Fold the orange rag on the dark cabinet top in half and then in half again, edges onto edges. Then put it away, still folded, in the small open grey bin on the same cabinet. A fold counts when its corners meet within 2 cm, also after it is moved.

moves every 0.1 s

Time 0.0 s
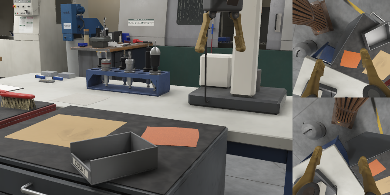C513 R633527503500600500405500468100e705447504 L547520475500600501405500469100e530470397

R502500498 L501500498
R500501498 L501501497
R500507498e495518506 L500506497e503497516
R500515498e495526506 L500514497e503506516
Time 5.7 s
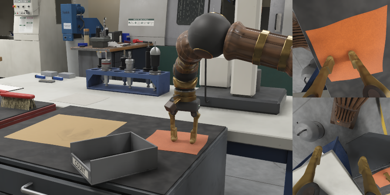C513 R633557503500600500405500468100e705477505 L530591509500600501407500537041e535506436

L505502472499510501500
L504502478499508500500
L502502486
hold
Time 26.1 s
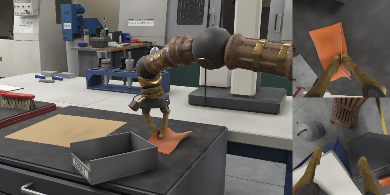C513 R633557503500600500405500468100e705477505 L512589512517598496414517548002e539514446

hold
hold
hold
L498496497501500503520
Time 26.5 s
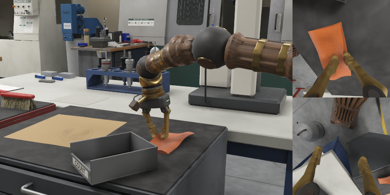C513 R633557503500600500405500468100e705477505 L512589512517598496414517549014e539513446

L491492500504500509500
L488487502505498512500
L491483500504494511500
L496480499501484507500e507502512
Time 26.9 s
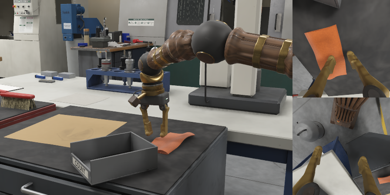C513 R633557503500600500405500468100e705477505 L508586513507600501412506547034e539509444

L501481497500470505500e507499512
L504483495499459503500e508498513
L507487493499453503503e508496513
L509490492498451502505
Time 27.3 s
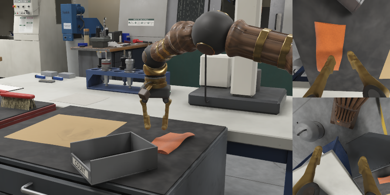C513 R633557503500600500405500468100e705477505 L509581513502600502401502510037e538504441

L511494492498451502500
L512498492498450501500
L513502491498450501500
L512506492499450500503
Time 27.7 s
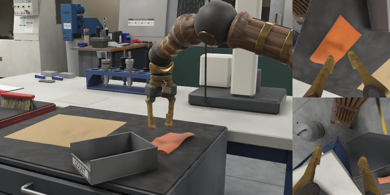C513 R633557503500600500405500468100e705478504 L512580512500600501408500462039e540500440

L510510492500451500500
L508512493500455500500e507510518
L505511495500462500500e506514519
L504508496500473500500
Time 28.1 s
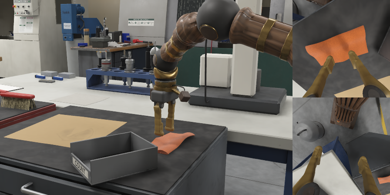C513 R633557503500600500405500468100e705477504 L515584510500600500445500417042e541498441

L502505497
hold
L501499496500498501500
hold
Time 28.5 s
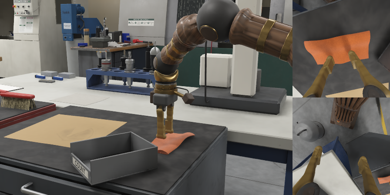C513 R633557503500600500405500468100e705477504 L515586510500600500456500410042e541498441

hold
hold
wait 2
L500498498
hold
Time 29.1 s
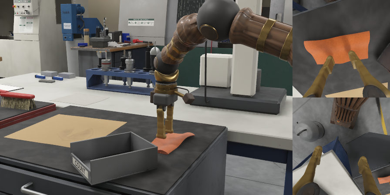C513 R633557503500600500405500468100e705477504 L515585510499600500456500410042e541498441

hold
L500499497500500500500
hold
hold
hold
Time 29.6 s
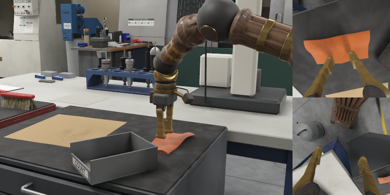C513 R633557503500600500405500468100e705477504 L515586510499600500456500410042e541498441

L502500497
L505509497
L508519498500500500500
L508519498
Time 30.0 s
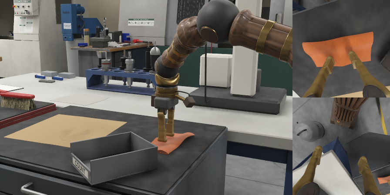C513 R633557503500600500405500468100e705477504 L516589510500600500456500410042e541499442

L505513497
L503505497
L503505496500501500500
L510503494499504500500
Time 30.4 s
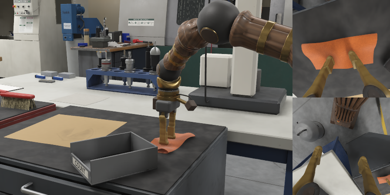C513 R633557502500600500405500468100e705477504 L517591511499600501456500410042e541500443

L518502491499509500500
L525502488499515499500
L527502487500520499500
L520501489500528500500
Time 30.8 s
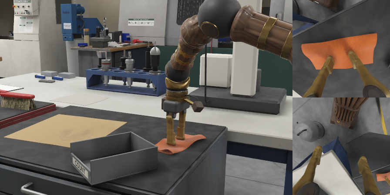C513 R633557503500600500405500468100e705478505 L524591508500600501441500419042e541497440

L511501493500534500500
L504501496499539500500
L501501497499541500500
L501501496499542500500
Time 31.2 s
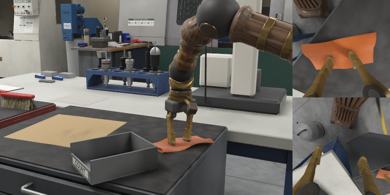C513 R633557503500600500405500468100e705478505 L526591508500600501416500446042e540497439

L501501496499542500500
L500501496499543500500
L500501497500543500500
L500501497500542500500
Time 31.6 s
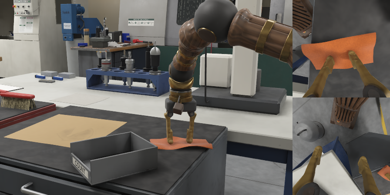C513 R633557503500600500405500468100e705477504 L526591508500600501400500497042e539499437

L500501496500541501500
L500501496499534501500
L500501497499525501500
L500501497499514500500
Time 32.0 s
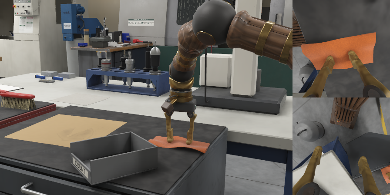C513 R633557503500600500405500468100e705477505 L526591508500600500406500533042e538500437

L500501497500507500500
hold
hold
hold
L500490497500506503500
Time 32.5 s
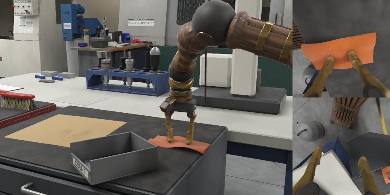C513 R633557503500600500405500468100e705477505 L526591508500600501407500537042e537500436

L501481495501512505500
L510476490503511510500
L521479484506507513500
L529486479507503515500
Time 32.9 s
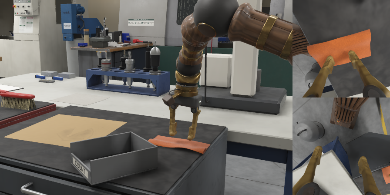C513 R633557503500600500405500468100e705478505 L529585506492600504412491546042e538494432

L532493477508501515500e511477499
L533497476507500514500
L532502477507500514500
L525514481507499515500
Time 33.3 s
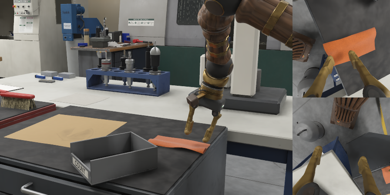C513 R633557503500600500405500468100e705477505 L539584499475596513416472546042e542484428

L516526487508499515500e516503538
L507530494507500513500
L500526499506500510500
L497517500504500507500
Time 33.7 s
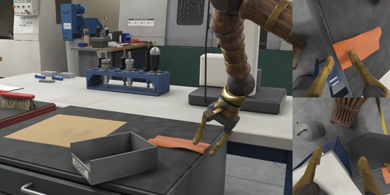C513 R633557503500600500405500468100e705477505 L543592496460590520421456542042e546484436

L498510499503500506500
L499506498505500509500
L500506497507500513500
L501507497508500516500
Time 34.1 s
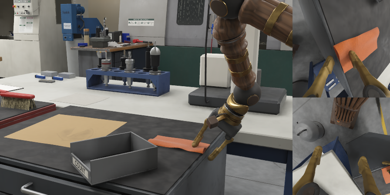C513 R633557502500600500405500468100e705477504 L542594497451584526426445539042e546487440

L503507496509500518500
L504506495509500518500
L505506495509500519500
L505506495509500519500
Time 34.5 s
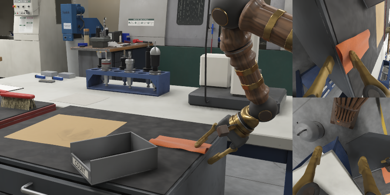C513 R633557503500600500405500468100e705477505 L543595496435568534440427532043e550492450

L505506495510500519500
L505505495510500519500
L505504495509500518500
L502498496506500513500
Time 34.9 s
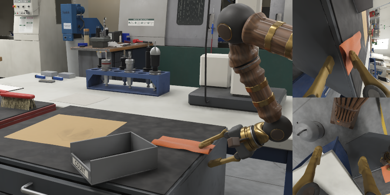C513 R633557503500600500405500468100e705477505 L544596496422548542458412522043e556502462

L500491498
L499484498e499493497
L501480497
L502484497
